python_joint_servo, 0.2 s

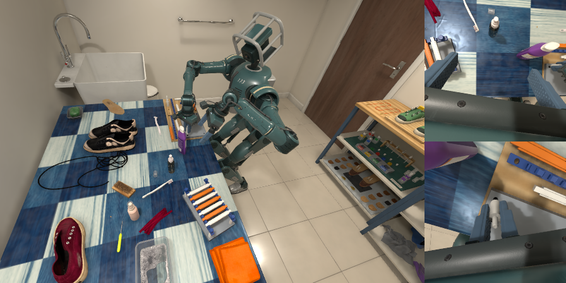R joints 95 -7 -101 71 -81 80 -139, 442 114 810, -1 1 -100, 58 -81 -1, 15. L joints 94 83 -63 117 92 -90 24, 428 369 1015, 50 -8 -86, -18 -98 -1, 110. Torso joints 267. Base. Camera 622 1001 1594, -27 -67 -69, -96 28 10
right.servo_j([1.657, -0.123, -1.765, 1.234, -1.414, 1.400, -2.426])
right.gripper.move(0.015)
left.servo_j([1.638, 1.452, -1.100, 2.048, 1.602, -1.565, 0.426])
left.gripper.move(0.110)
torso.move(0.267)
base.move(0.000, 0.000, 0.000)

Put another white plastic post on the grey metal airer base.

right.servo_j([1.653, -0.122, -1.769, 1.238, -1.417, 1.396, -2.422])
right.gripper.move(0.009)
